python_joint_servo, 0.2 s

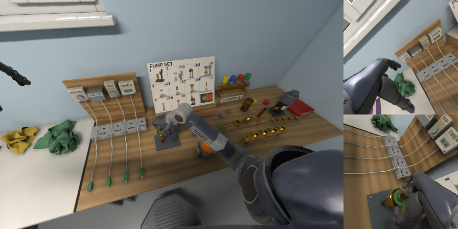R joints 38 37 -68 102 39 -75 -3, 475 -51 134, 0 0 -100, 71 70 0, 34, tips 16 13 110, 15 80 111, 6 44 74, -10 41 64, -22 40 58. L joints 64 95 -39 90 79 -108 20, 468 353 492, 0 0 -100, -100 0 0, 96, tips 15 12 123, 23 -106 124, 6 -106 125, -10 -40 66, -22 -39 59. Torso joints 685. Base. Head -14 49. Camera 109 -18 693, 64 -16 -75, -25 -97 0
right.servo_j([0.661, 0.645, -1.188, 1.778, 0.679, -1.313, -0.047])
right.gripper.move(0.034)
right.move_thumb(0.016, 0.013, 0.110)
right.move_index(0.015, 0.080, 0.111)
right.move_middle(0.006, 0.044, 0.074)
right.move_ring(-0.010, 0.041, 0.064)
right.move_little(-0.022, 0.040, 0.058)
left.servo_j([1.117, 1.664, -0.672, 1.563, 1.370, -1.879, 0.356])
left.gripper.move(0.096)
left.move_thumb(0.015, 0.012, 0.123)
left.move_index(0.023, -0.106, 0.124)
left.move_middle(0.006, -0.106, 0.125)
left.move_ring(-0.010, -0.040, 0.066)
left.move_little(-0.022, -0.039, 0.059)
torso.move(0.685)
base.move(0.000, 0.000, 0.000)
head.move(-0.251, 0.851)

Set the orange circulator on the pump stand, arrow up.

right.servo_j([0.638, 0.683, -1.157, 1.795, 0.704, -1.352, -0.023])
right.move_thumb(0.015, 0.012, 0.110)
right.move_index(0.016, 0.080, 0.111)
left.move_little(-0.021, -0.039, 0.059)
